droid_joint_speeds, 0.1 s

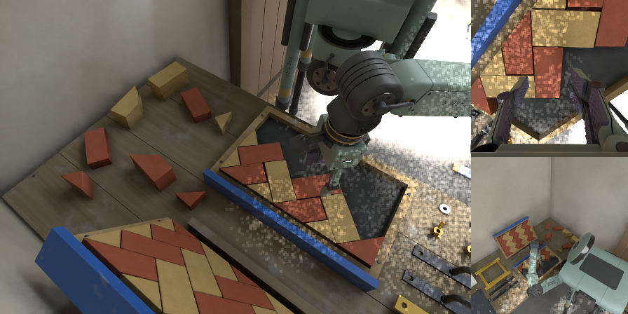R joints -81 107 58 128 56 102 0, 529 56 939, 0 -1 -100, -83 -56 1, 64. Torso joints 548. Base. Camera 860 20 1454, -48 -23 -84, -42 91 -1

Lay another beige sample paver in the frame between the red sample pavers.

[0.18, 0.24, -0.09, 0.13, -0.24, -0.21, -0.57, 0.46, 0.000, 0.000, 0.000, 0.00]
